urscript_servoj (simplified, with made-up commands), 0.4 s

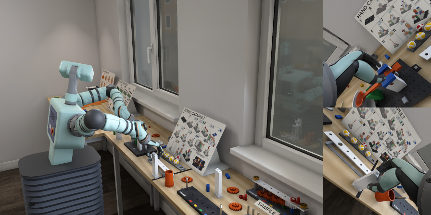R joints 73 122 -79 138 73 -43 70, 408 -392 114, 0 0 -100, 100 -4 0, 31, tips 12 17 105, 18 61 105, 4 61 105. L joints 108 33 -88 114 81 -104 143, 488 -41 117, 14 -3 -99, -99 2 -14, 25, tips 13 -21 105, 18 -58 105, 4 -58 105. Torso joints 167. Base. Camera -231 -1771 816, 43 86 -27, 89 -46 -3
right: servoj([1.2804, 2.1373, -1.3737, 2.4082, 1.2694, -0.7551, 1.2271])
right: rq_move(157)
right: set_thumb([0.012, 0.017, 0.105])
right: set_index([0.018, 0.061, 0.105])
right: set_middle([0.004, 0.061, 0.105])
left: servoj([1.8903, 0.5757, -1.5332, 1.9982, 1.4167, -1.8167, 2.4963])
left: rq_move(177)
left: set_thumb([0.013, -0.021, 0.105])
left: set_index([0.018, -0.058, 0.105])
left: set_middle([0.004, -0.058, 0.105])
set_torso([0.167])
set_base([0.000, 0.000, 0.0000])

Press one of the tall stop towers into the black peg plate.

right: servoj([1.2651, 2.1188, -1.3934, 2.4069, 1.2024, -0.7419, 1.2696])
right: rq_move(156)
right: set_thumb([0.013, 0.017, 0.105])
right: set_middle([0.004, 0.062, 0.106])
left: rq_move(178)
set_base([0.000, 0.000, 0.0001])
